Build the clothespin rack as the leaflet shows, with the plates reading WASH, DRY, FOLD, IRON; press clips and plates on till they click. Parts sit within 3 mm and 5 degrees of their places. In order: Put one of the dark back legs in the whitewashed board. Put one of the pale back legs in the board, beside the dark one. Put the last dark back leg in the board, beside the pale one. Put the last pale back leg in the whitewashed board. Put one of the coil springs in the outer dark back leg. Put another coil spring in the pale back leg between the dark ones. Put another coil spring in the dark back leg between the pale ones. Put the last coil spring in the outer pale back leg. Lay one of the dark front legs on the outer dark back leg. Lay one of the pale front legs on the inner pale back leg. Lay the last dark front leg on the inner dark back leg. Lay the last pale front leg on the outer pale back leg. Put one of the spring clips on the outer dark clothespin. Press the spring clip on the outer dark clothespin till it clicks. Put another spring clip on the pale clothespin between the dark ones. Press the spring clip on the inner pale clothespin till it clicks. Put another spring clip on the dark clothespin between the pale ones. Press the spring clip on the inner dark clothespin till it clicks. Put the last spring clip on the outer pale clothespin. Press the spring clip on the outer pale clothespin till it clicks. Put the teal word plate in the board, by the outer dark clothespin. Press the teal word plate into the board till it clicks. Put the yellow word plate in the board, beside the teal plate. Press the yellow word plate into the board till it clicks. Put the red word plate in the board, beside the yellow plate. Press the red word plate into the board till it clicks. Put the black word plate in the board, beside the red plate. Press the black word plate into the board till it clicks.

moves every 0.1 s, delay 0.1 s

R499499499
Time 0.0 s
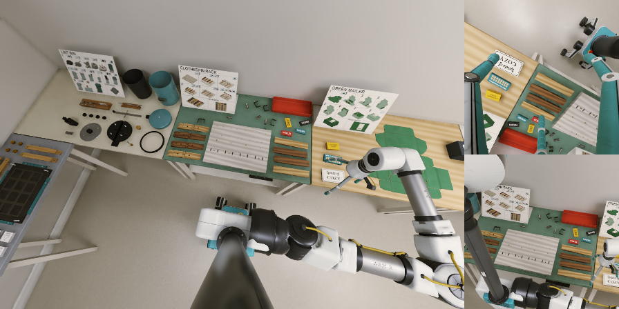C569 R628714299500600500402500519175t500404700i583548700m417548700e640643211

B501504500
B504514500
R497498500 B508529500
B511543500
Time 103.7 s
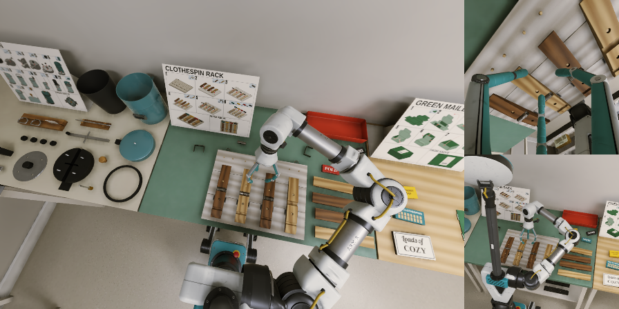C569 R527686297494596474502474403062t500463699i532519700m468518699e605631266

R477499550499544488500
R477499550499544489500
R477499550498544489500
R478499550498545489500
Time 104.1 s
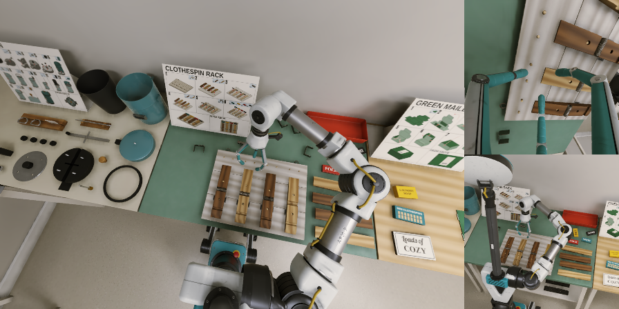C569 R520686313494596474452475416062t500463699i532519700m468518699e594627274

R478499550498544488500
R478500548499543489500
R479501546499541489500
R482505538499535491500
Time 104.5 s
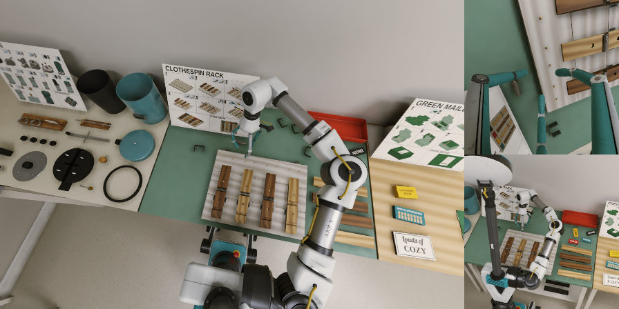C569 R513686329494596474416481450062t500463699i532519700m468518699e579625281

R486510529499526493500
R491511517500516496500
hold
R498502502501503499500
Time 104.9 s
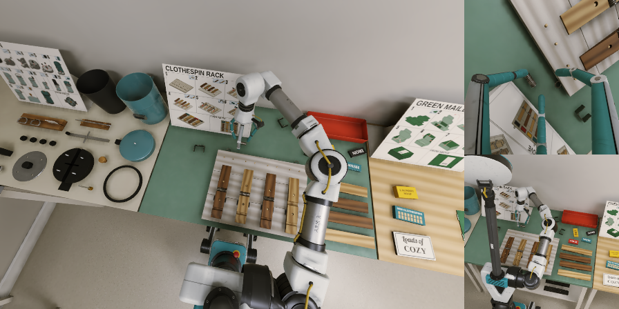C569 R510689339494596474404487476062t500463699i532519700m468518699e568626285

R499499500
hold
hold
R502511499501498501500e504506501
R505524499501497501500e508512501
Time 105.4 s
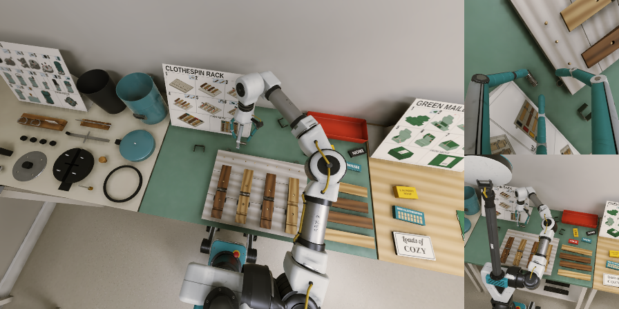C569 R510690339494597475403488478062t500463699i532519700m468518699e568626286

R506532499e507515503
R504530499500498500500
R500519499
R499509499
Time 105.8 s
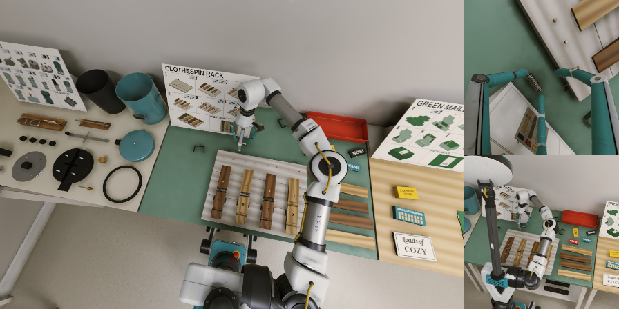C569 R511698339493597475404487475062t500463699i532519700m468518699e570629285

hold
hold
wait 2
Rt500505500i495497500m505498500
Rt500511500i490494500m509495500
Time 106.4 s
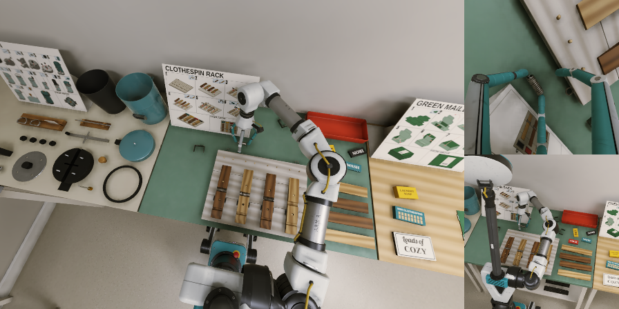C569 R511700339494597475404487475062t500463699i532519700m468519699e570630286

Rt500504500i495497499m504498500
Rt500507498i491494497m509494498
hold
Rt500508499i493496499m509493498
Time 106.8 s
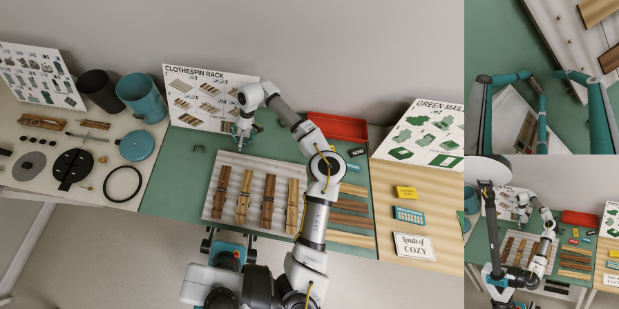C569 R511700339494597475404487475047t500469699i524514699m473517699e570630286

Rm507492498
hold
Rm506491498
hold
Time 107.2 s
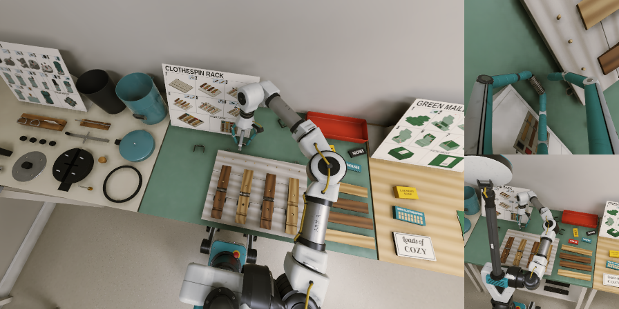C569 R511700339494597475404487475040t500471699i517510698m475517699e570630286

R499497499
R499484499
R501469496
R510458483
R521458467
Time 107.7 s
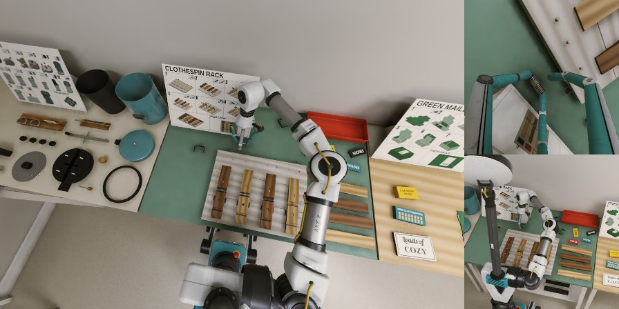C569 R511697339494597475404487475040t500471699i517510698m475517699e570629285

R534469451500499500500m506490498
R543482440
R547492434499498500500
R548498431
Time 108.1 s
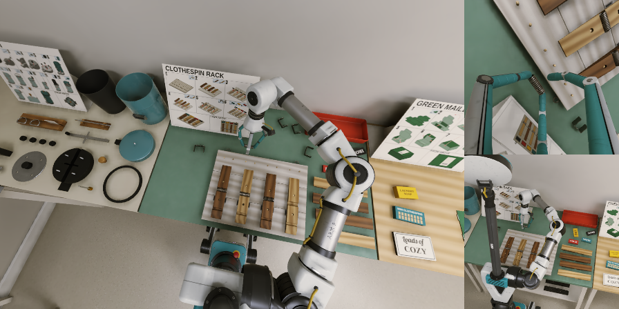C569 R521686326494597476404488474040t500470699i517510698m475517699e585622277

R548499430e564503451
R548499430499499500500e560505448
R548499430e557506443
R548499430498498500500e553510441
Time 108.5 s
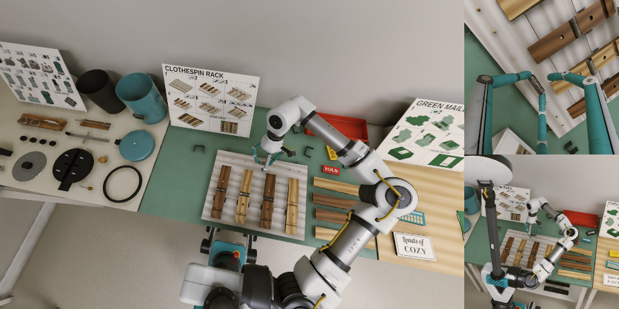C569 R536686305494597476405487473040t500470699i517510698m474516699e606622262

R548500430e549513438
R548500430e545516435
R545500434
R541501440499499500500
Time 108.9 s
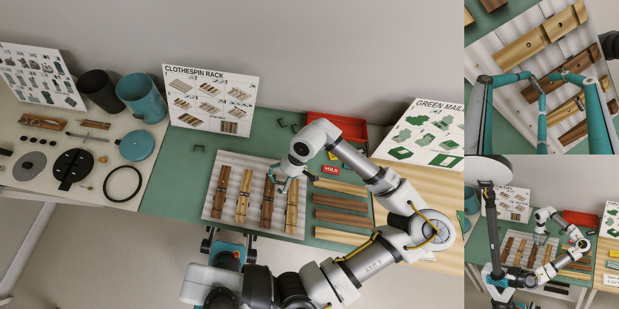C569 R551686282494597476405487471040t500470699i517510698m474516699e622625242

R531506455m505490498
R521511469
R510510483499499499500
hold
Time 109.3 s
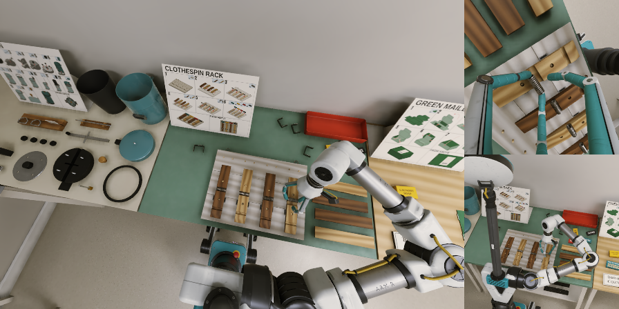C569 R562688266494597476405486471041t500470699i517510698m473516699e631631224

hold
hold
hold
R499499499
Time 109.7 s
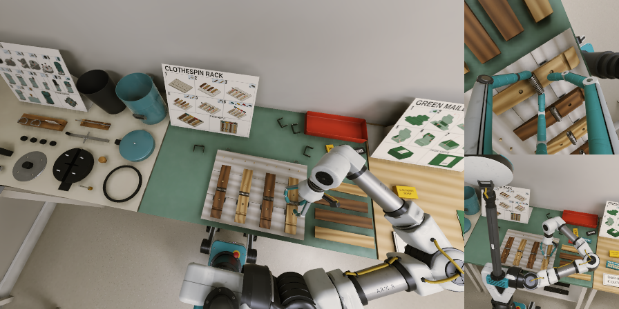C569 R564689264495597475405487470041t500470699i517510698m473516699e632632223

R499500499
R499502500499500500500
R499504500
R499506500
R499506499
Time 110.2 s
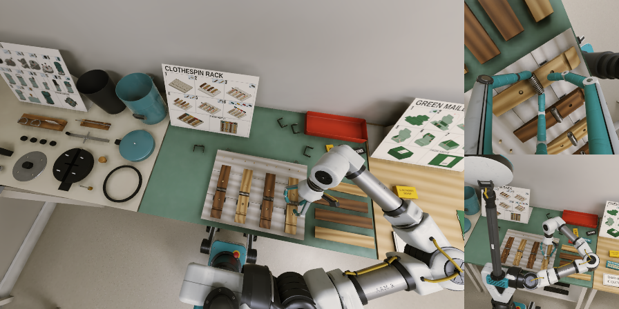C569 R564690264494596474405487470041t500470699i517510698m473516699e632633223

R499506499
R499506499m507491498
R499506500
R499506499
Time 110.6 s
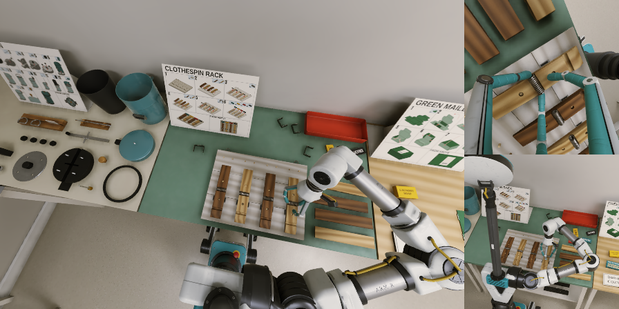C569 R564693264495596474405487470041t500470699i517510698m473516699e632634223

R498505499
hold
R499499499
hold
hold
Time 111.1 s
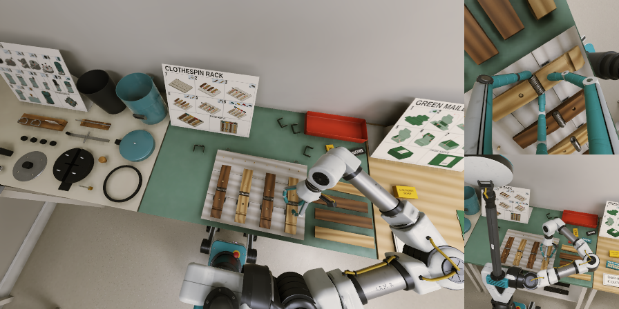C569 R564694264495596474405487470041t500470699i517510698m474516699e632634223

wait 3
Rm507492498
R498499500t500503499m503496499
Rt500499500m499500500
Ri501501500m499500500
Rt500499500i502501500m498501500
Rt500498500i503502500m498501500
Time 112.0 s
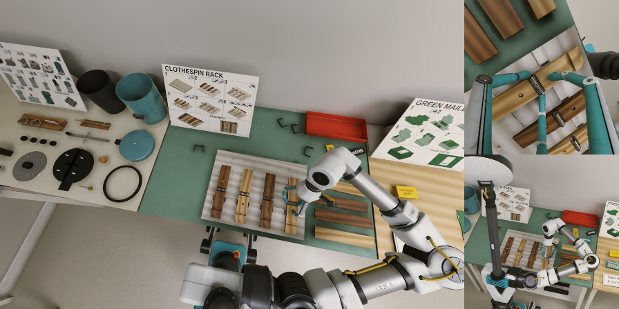C569 R564694264494596474405487470044t500468699i518511698m472517699e632634223

R499499499t500497500i503502500m497501500
Rt500493500i511506501m494503500
Rt500496500i511506501m496502500
Ri509505501m499500500
Ri504503501
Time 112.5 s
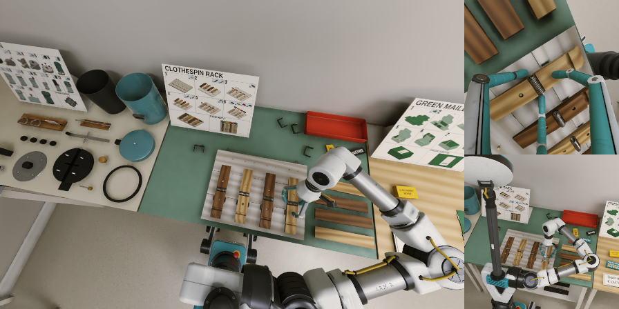C569 R564694264494596474405487470059t500463699i528516698m467520699e632634223

Ri502501501
hold
Ri501500500
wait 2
R499487499t500496500i503502500m497502500
R499475499t500493500i506504500m494504500
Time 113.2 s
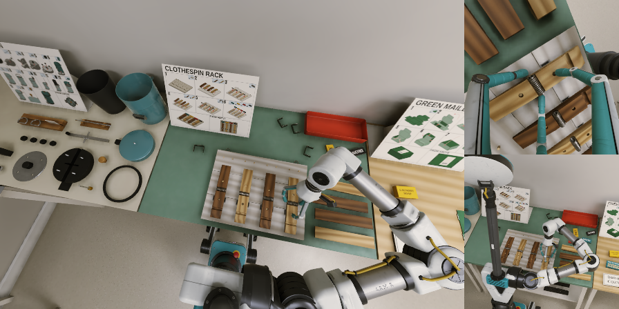C569 R564694264494596474405487470062t500463699i532518699m468519699e632634223

R499464500m494503500
R498463500
R498472499t500499500
hold
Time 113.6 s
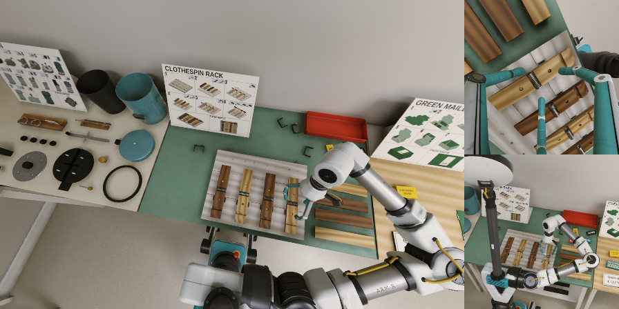C569 R564683264494596474405487470075t500456699i538522699m462522699e631631224

R499494499
hold
hold
hold
hold
